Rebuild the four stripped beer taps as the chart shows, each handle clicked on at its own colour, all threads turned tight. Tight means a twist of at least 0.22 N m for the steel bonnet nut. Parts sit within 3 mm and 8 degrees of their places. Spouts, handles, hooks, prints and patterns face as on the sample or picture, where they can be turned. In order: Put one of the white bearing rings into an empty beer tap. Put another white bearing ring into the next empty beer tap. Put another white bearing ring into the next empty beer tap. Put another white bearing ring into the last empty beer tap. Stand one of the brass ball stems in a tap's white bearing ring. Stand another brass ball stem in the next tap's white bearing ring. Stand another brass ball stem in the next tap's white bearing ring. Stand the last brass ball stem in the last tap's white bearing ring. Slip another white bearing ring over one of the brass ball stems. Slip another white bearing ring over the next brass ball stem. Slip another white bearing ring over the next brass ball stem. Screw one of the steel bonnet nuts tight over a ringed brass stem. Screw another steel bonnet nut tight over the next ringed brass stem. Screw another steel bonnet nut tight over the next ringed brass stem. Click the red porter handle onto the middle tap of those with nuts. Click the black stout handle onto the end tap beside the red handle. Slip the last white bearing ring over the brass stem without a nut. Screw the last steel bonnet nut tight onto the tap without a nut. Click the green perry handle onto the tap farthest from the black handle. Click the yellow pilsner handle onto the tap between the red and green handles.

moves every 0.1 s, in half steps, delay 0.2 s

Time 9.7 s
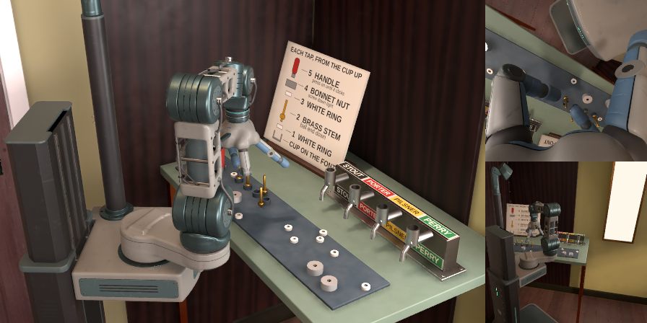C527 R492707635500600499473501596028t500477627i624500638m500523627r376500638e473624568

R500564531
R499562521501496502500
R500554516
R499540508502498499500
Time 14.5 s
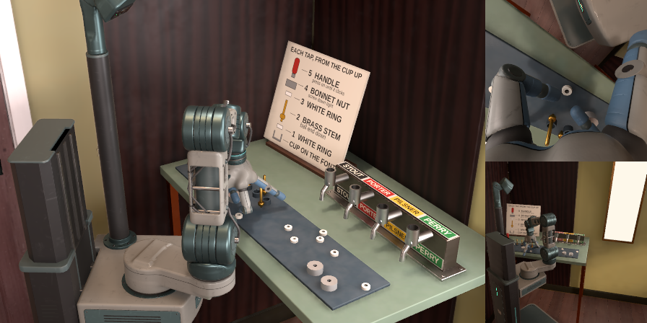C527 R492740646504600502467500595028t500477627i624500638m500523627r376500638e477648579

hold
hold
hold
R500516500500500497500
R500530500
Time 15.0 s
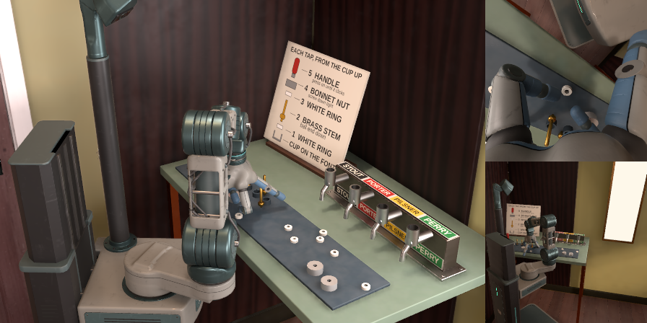C527 R492740646504600502467500595028t500477627i624500638m500523627r376500638e477649578

R500532500500500497500
R499524498
R497516500
R500508500
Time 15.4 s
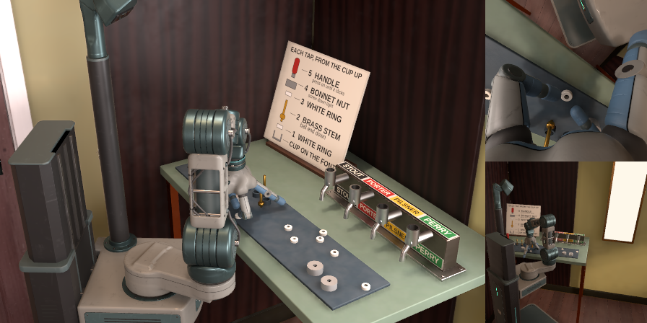C527 R492745646506600502467500595028t500477627i624500638m500523627r376500638e477649581

hold
R500502500
hold
hold
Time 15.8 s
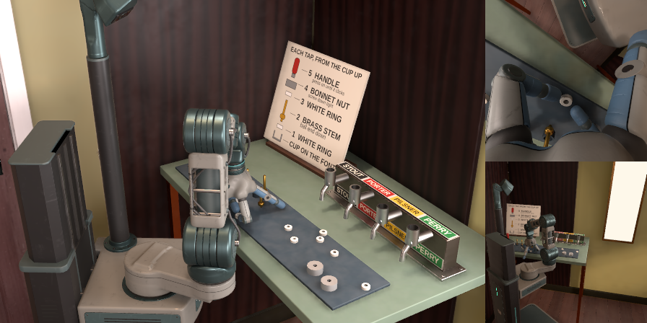C527 R492747646506600502467500595028t500477627i624500638m500523627r376500638e477649581

Rt500506500m500494500
Rt500504500m500498500
Rt500502499i498500502m500497499r502500502
Rt500505500i499500500m500495500r501500500
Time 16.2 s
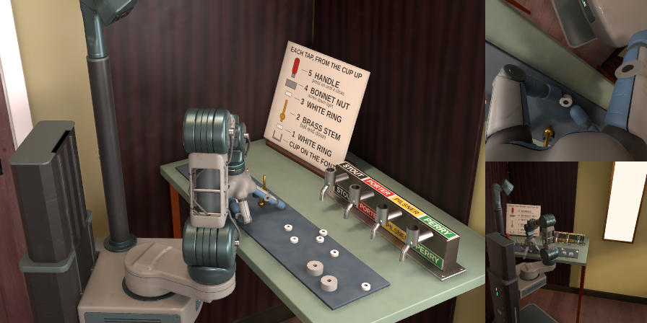C527 R492747646506600502467500595021t500480627i624500638m500520627r376500638e477649581

Ri500500499r500500499
Ri501500499r499500499
Rt500500499m500500501
R500500500t500501498i500500501m500499498r500500501
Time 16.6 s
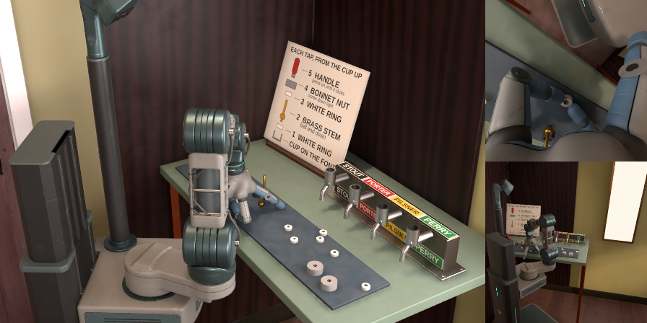C527 R492747646506600502467500595014t500484628i623500638m500517627r377500638e477649581

Ri495500504m500497497r505500505
Ri493500506r507500506
Rt500501500
Ri493500505m500499500r505500505
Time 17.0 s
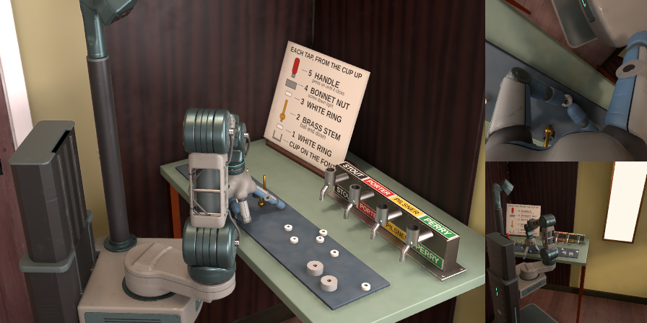C527 R492747646506600502467500595013t500485626i622500640m500516626r377500639e477649581

Ri493500505r507500505
R499500498t500501500i493500505r507500505
Rr506500505
R499498498i496500503m500498499r507500505
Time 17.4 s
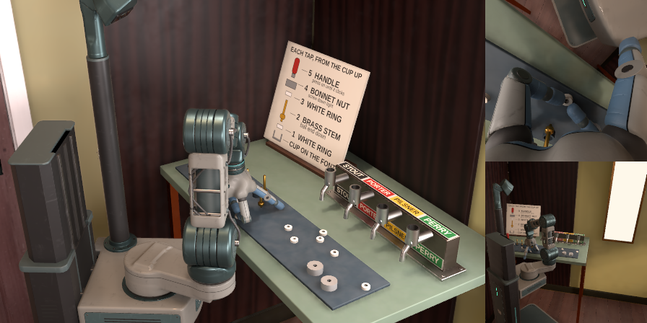C527 R492747646507600502467500595012t500485626i613500647m500516626r381500642e477649581

R500494500t500502499i496500503m500497498
R500492500i494500504r507500505
R500488500i493500504m500496497r507500505
R500478500t500503498r507500505
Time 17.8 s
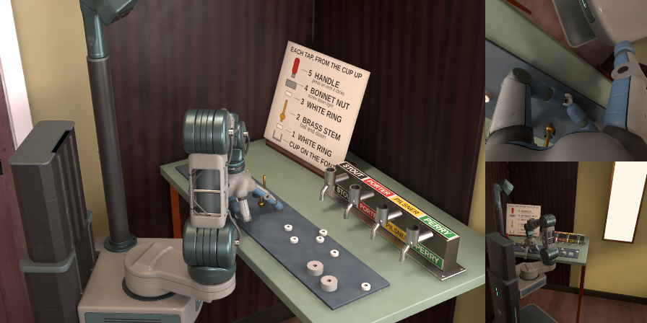C527 R492746646507600502467500595011t500485627i608500650m500516626r385500645e477649580

R500466500500500503500i495500503r507500505
R504446502499500506500i494500503r507500504
R510426502496500508500r507500504
R522410505496500508500r506500503
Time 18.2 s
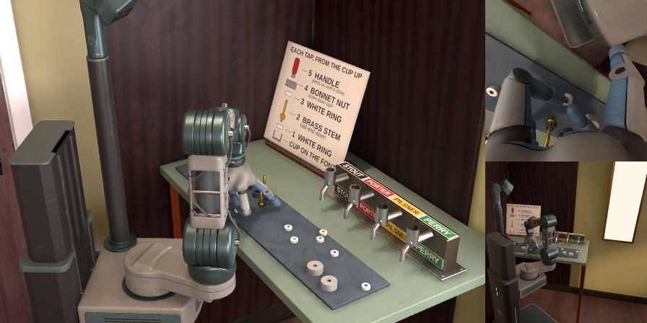C527 R492738646504600502467500595011t500485627i602500654m500515626r393500651e477649577

R538404508498500507500i498500501r506500503
R553406508r506500503
R566414511
R578426517
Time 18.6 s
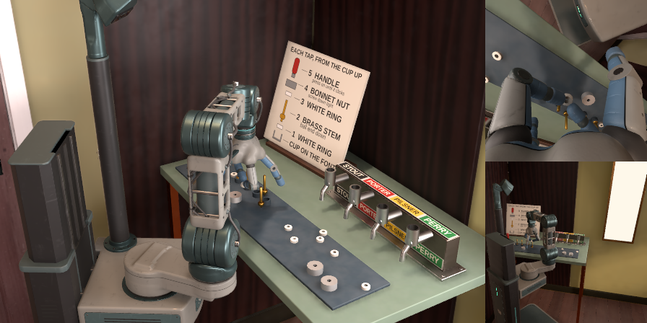C527 R499718647500600501467499594011t500485627i598500656m500515626r400500654e478649578

R589438518
R596450520
R599458520
R603468522
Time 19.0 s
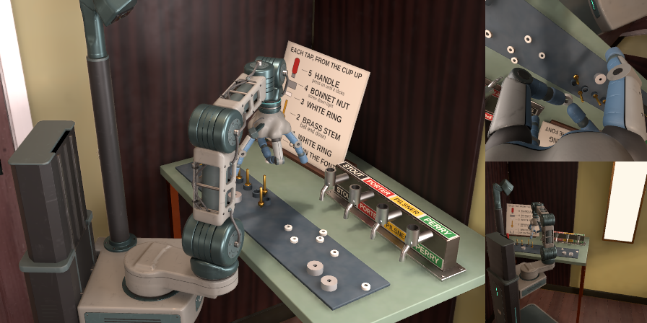C527 R518704651500600500467500594011t500485627i598500656m500515626r402500656e483650588

R610480522
R610494519
R602506518
R584518515
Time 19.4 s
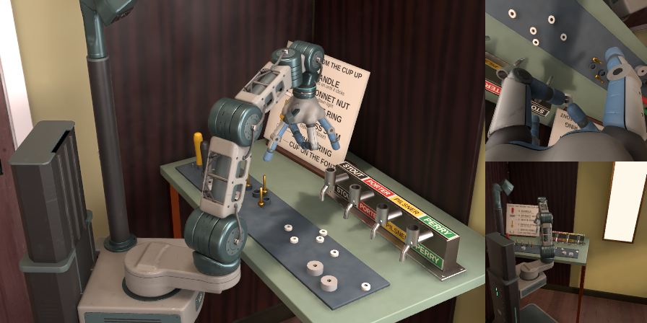C527 R540699655499600500467499594011t500485627i598500656m500515626r402500656e496654603

R561528512e541528526
R535530508
R514526501
R503516500
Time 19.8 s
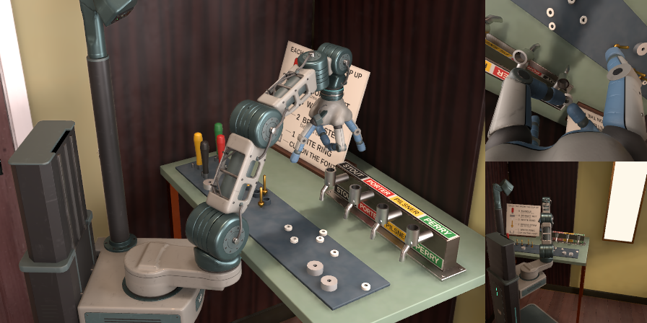C527 R553703658499600500467500594011t500485627i598500656m500515626r402500656e505659609

hold
hold
hold
R500518500
R502536499t500502498m500497498
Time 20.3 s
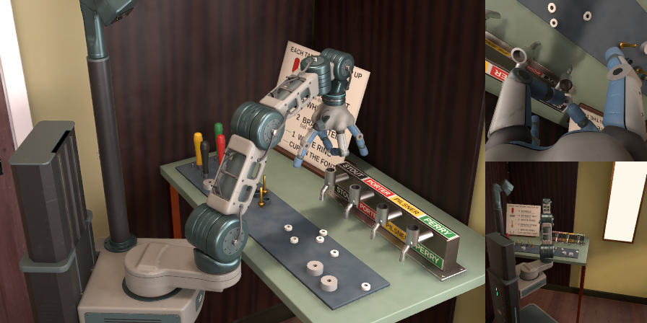C527 R554705658500600500467500594011t500485627i598500656m500515626r402500656e504659609

R502538499
R502532499t500502499i501500500m500498499r499500500
R500526500i502500499r498500499
R500520500i503500498r497500498
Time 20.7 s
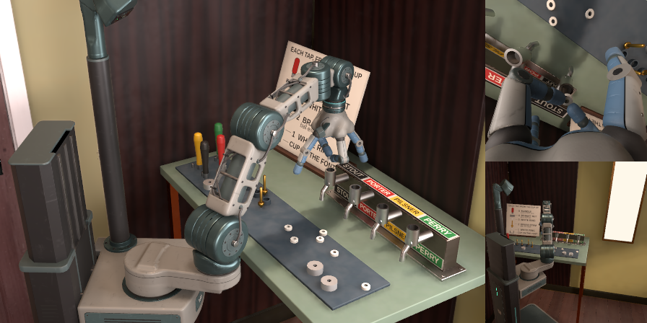C527 R554711658500600500467500595011t500485627i598500656m500516627r402500656e504659608

R500512500t500501499i504500498r496500498
R500506500i504500498r496500498
R500504500i504500498r496500498
Ri503500498r497500498e507498492
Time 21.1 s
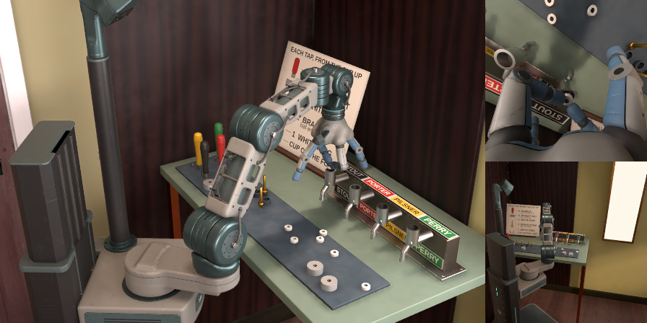C527 R554716658500600500467500594011t500486627i600500654m500516627r400500654e504660607

Re507496492
R500498500i502500499r498500499
Rr498500499e507496492
Re505494493
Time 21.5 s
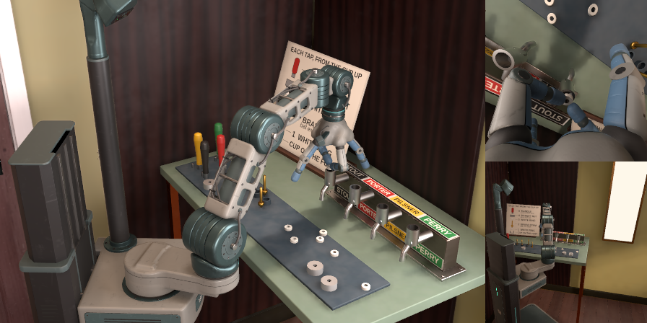C527 R554716658500600500467500594011t500486627i604500652m500516627r396500652e504661607

hold
hold
R500502500e494488499
R500504500
R500506500
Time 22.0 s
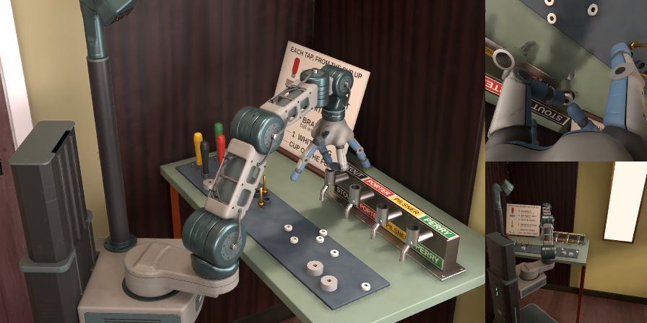C527 R554717658500600500467500594011t500486627i606500652m500516627r394500651e504660607

R500506497e496494498
R499506498e497490500
R498506501e497494500
Ri501500499m500497498
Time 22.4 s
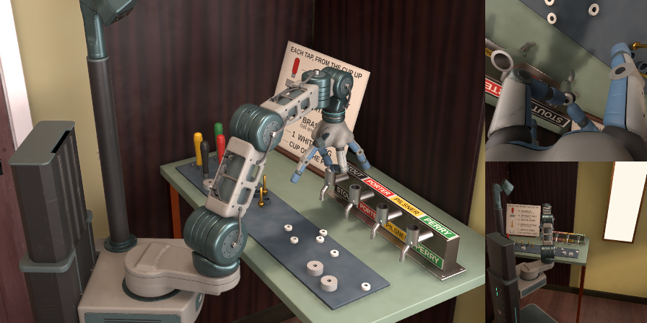C527 R554718658500600500467500594011t500486627i606500652m500516627r394500651e504659607

hold
hold
Rt500501500m500499499
Rt500501500i499500501m500501500
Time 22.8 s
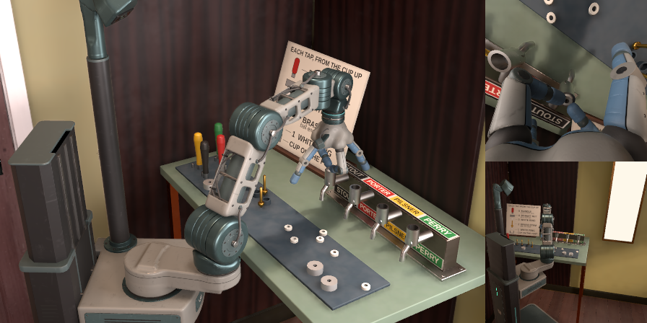C527 R554718658500600500467500594011t500485627i607500651m500515627r394500651e504659607

Rt500498500m500503500
Rt500495500m500505500
Rt500491500i505500497m500507500r495500497
Ri511500492r489500492
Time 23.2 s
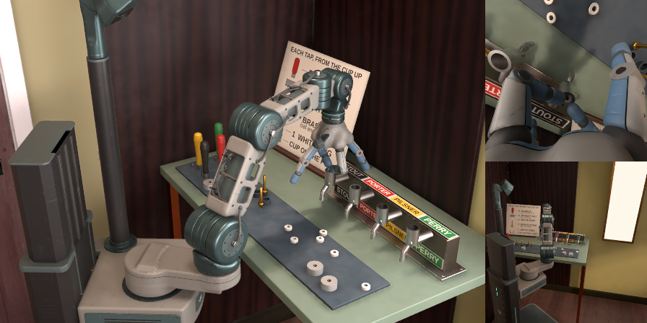C527 R554718658500600500467500594015t500484627i606500652m500518627r394500651e503659607

Ri513500491r487500491
Ri513500490r488500491
Ri509500493r492500494
Ri505500495r494500495
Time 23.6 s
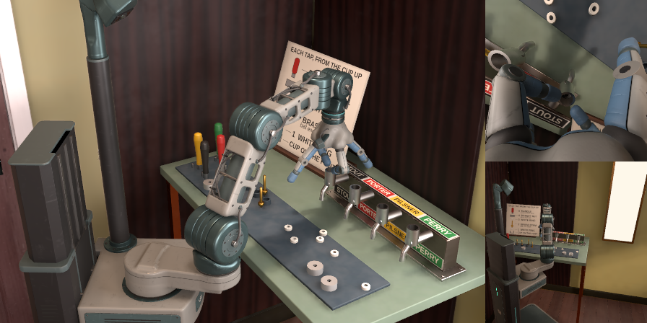C527 R554718658500600500467500594027t500477627i616500645m500523627r384500645e503659607

R500492500
R500480500i502500498
R499464498r499500499
R497450497
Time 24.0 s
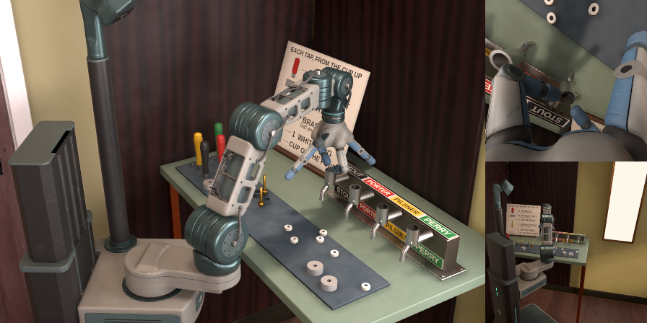C527 R554716658500600500467500594028t500477627i623500639m500523627r377500639e504658607

R482448484500496500500
R457460463500490500500
R439480441500488500500
R430500433500486500500
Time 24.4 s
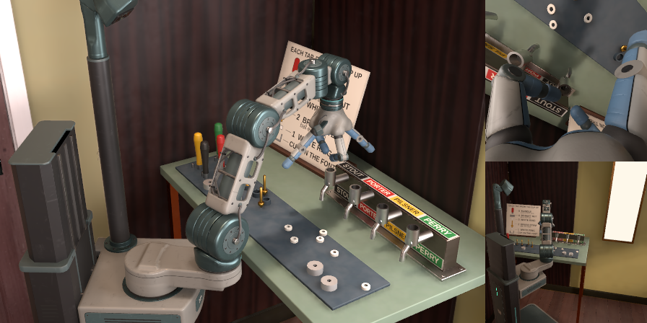C527 R550706654500600500464500593028t500477627i624500638m500523627r376500638e499655603

R427516433498484501500
R429530434498482501500
R433544439498482501500
R439558447498484501500
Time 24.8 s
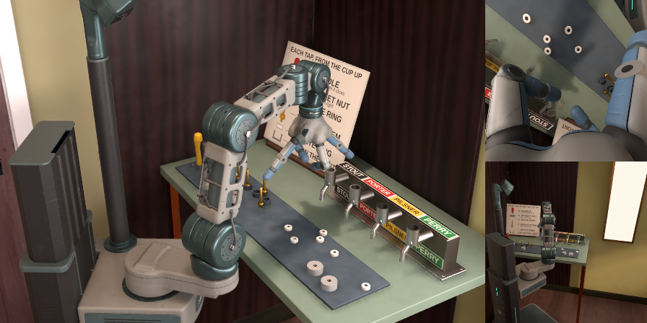C527 R534709639500600500453500588028t500477627i624500638m500523627r376500638e486650586

R456572458498488501500
R474582475501490502500
R487578487501494502500
R493566495
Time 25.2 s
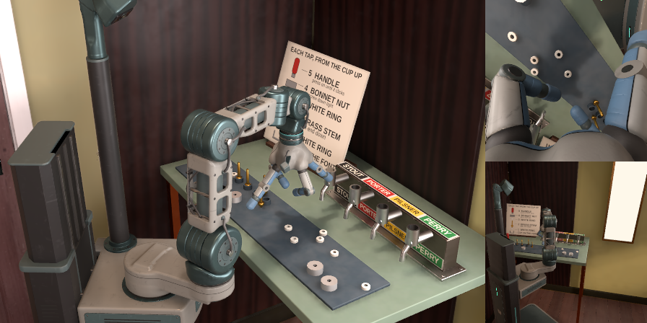C527 R525722631501600500445500584028t500477627i624500638m500523627r376500638e479649577

R500550500
R501534502
R500518500
hold
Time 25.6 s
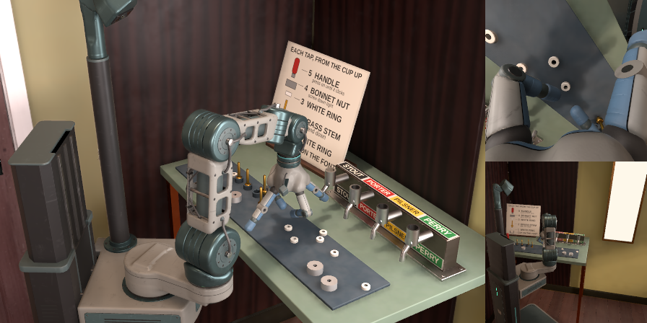C527 R524735630500600500444500583028t500477627i624500638m500523627r376500638e479649577

hold
hold
R503516500
R503534500
R501538502
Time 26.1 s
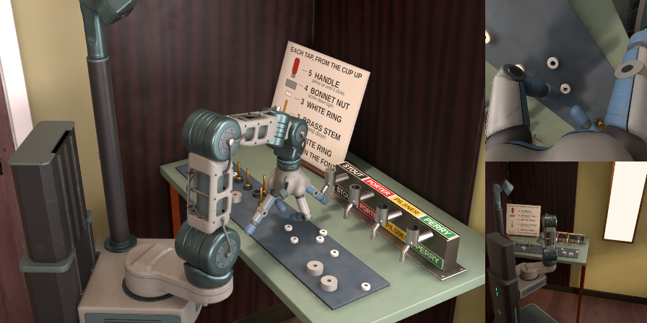C527 R524737630500600500444500583028t500477627i624500638m500523627r376500638e480650577

R500530500
R499524498
R499518498
R500512500
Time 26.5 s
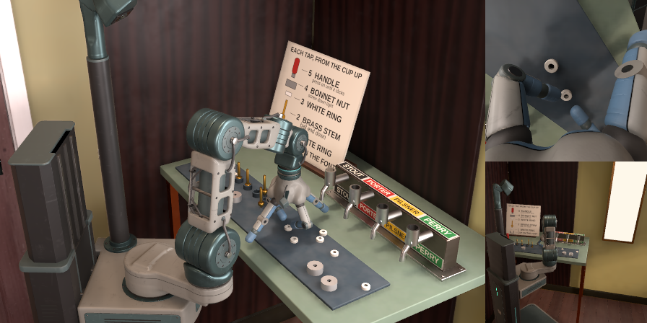C527 R524745630500600500444500583028t500477627i624500638m500523627r376500638e482650580

R500506500
R500502500
hold
hold
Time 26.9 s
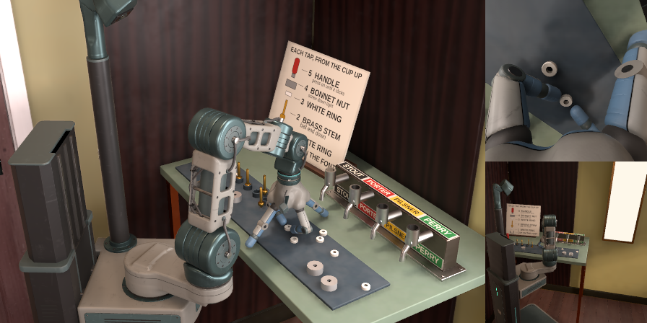C527 R524747630500600500444500583028t500477627i624500638m500523627r376500638e482650580

Rt500511500m500489500
Rt500501499m500498499r501500501
Rt500504500m500496500r500500499
Rt500505500m500495500
Rt500505501m500496501r499500499
Rt500505500m500495500
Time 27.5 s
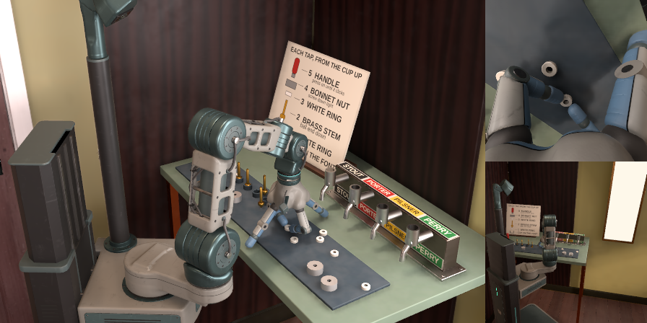C527 R524747630500600500444500583019t500481627i624500638m500519627r377500639e482650580

R500502500t500500498m500499498
Rt500501497i498500502m500497496r503500503
Ri495500504r506500506
Rt500502499i494500505m500496498r507500506
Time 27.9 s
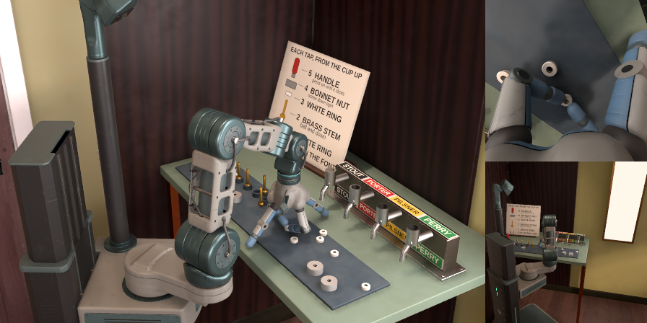C527 R524747630500600500444500583013t500484628i624500638m500516628r376500638e482650580

Ri494500505m500497499r507500506
Ri493500505
R500502500i493500505r507500505
R500502500
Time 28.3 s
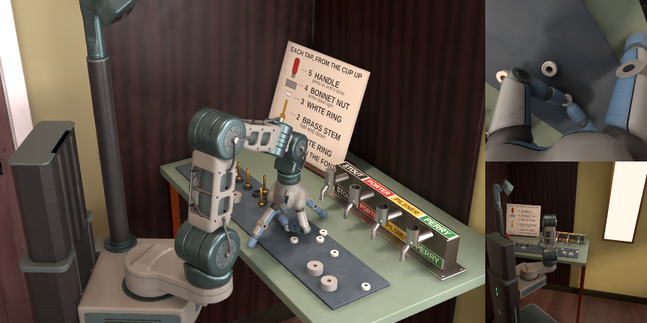C527 R524747630500600500444500583012t500485627i620500641m500515626r380500642e482650580

R500500500t500502499i493500505r506500505
R500498500t500503498i493500505m500496497r507500505
R500496500i493500505r507500505
R500492500i493500505r507500505
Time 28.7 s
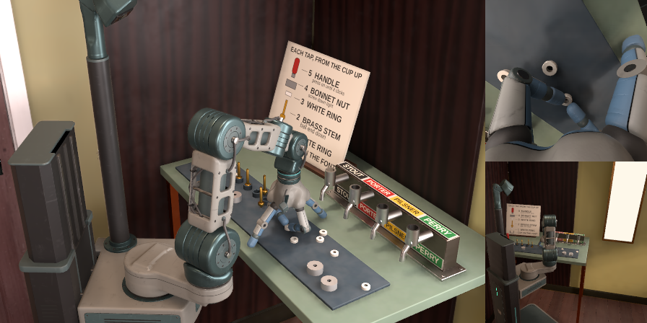C527 R524746630500600500444500583011t500485627i617500644m500515627r383500644e482650580

R500482500i493500505r507500505
R500472500i493500505r507500505
R500474500i493500504r507500505
R500486500i493500504r506500504
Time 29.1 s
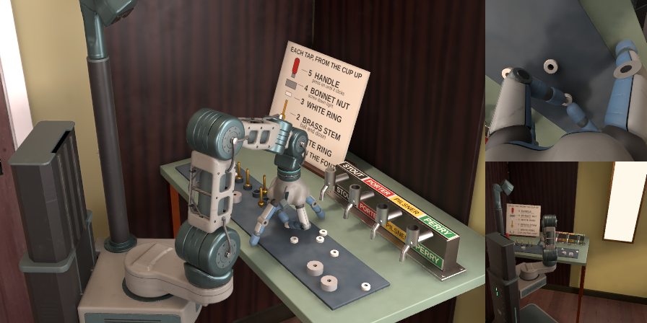C527 R524743630500600500444500583011t500485627i610500648m500515627r390500649e482650579

R500496500i492500504r503500502
Rr499500499
Ri495500503
R500496500i496500502r499500499
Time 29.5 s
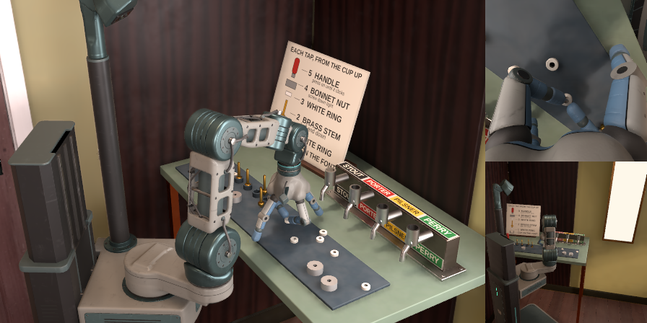C527 R524741630500600500444500583011t500485627i602500653m500515627r396500653e481650578

R500486500r502500501e502488499
R500470500r504500502e502472499
R499458498e502462499
R500450500e499458498
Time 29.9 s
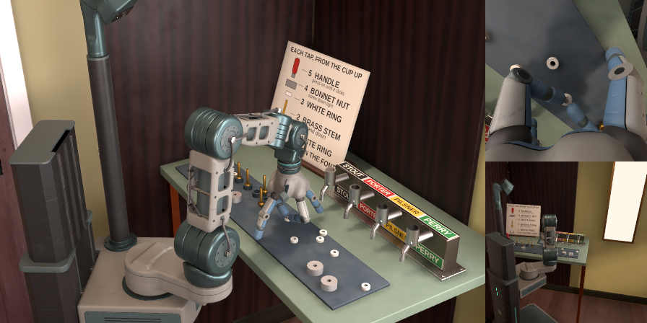C527 R524737630500600500444500583011t500485627i598500655m500515627r396500653e481647578

R500452500r503500502e499458498
R500458500e500460500
R499462498e501462502
R500464500e501462502
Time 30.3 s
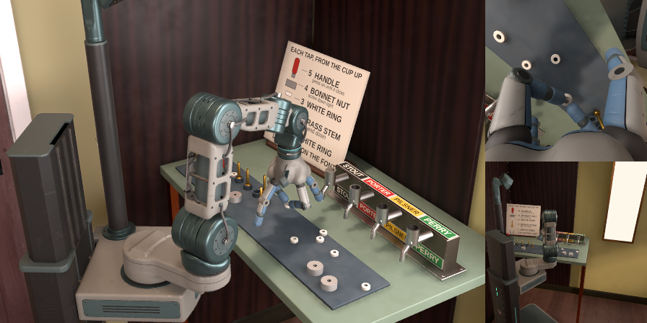C527 R524728630500600500444500583011t500485627i597500656m500515627r398500654e480640577

R500464500r499500499e501462502
R500462500e501462502
R500462500e501462502
R500468500r501500500e503462503
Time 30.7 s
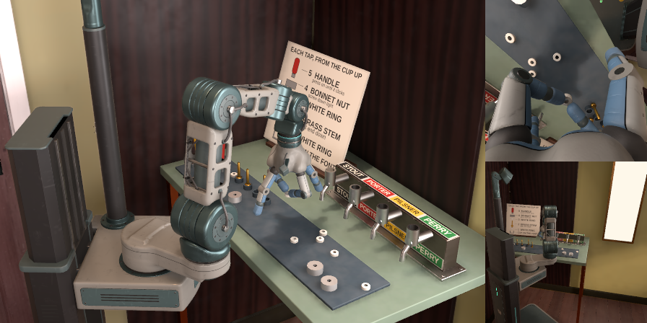C527 R524719630500600500444500583011t500485627i597500656m500515627r399500655e480629577

R500482500r503500501e504470505
hold
hold
hold
